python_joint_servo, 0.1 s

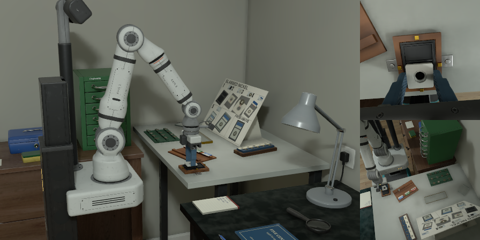R joints 9 7 138 0 35 -9, 384 -53 40, 0 0 -100, -1 -100 0, 43. Torso joints 406. Base. Camera -278 -1703 681, 34 91 -25, 94 -35 0
arm.servo_j([0.164, 0.129, 2.414, 0.005, 0.602, -0.160])
arm.gripper.move(0.043)
torso.move(0.406)
base.move(0.000, 0.000, 0.000)

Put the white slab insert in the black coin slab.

arm.servo_j([0.166, 0.131, 2.419, 0.004, 0.594, -0.160])
arm.gripper.move(0.042)
